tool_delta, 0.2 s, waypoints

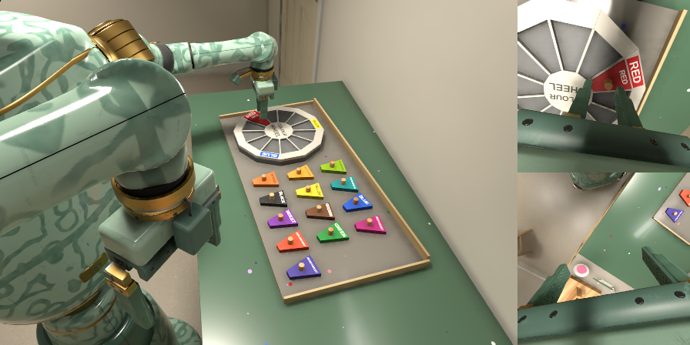R -93 371 247, 0 100 0, 51 0 86, 110. L 1 673 1031, -1 100 1, -23 -1 97, 34. Base. Camera 749, -1 67 74, 100 1 0

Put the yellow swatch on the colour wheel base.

R501500500500501500500 L495472496500500511500 B500500500
